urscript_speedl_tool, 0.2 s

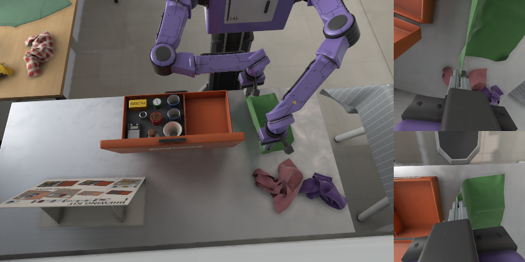R 210 986 617, 0 100 0, 98 0 22, 2. L 268 984 362, 1 99 -12, 97 2 23, 6. Base. Camera 1111, -1 92 40, 100 1 0

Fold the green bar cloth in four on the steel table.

speedl(in_tool([0.013, 0.080, 0.007, 0.05, 0.01, -0.04]), a=5) # right
rq_move(255) # right
speedl(in_tool([0.013, 0.083, 0.007, 0.08, 0.01, -0.02]), a=5) # left
rq_move(245) # left
set_base([0.000, 0.000, 0.00])
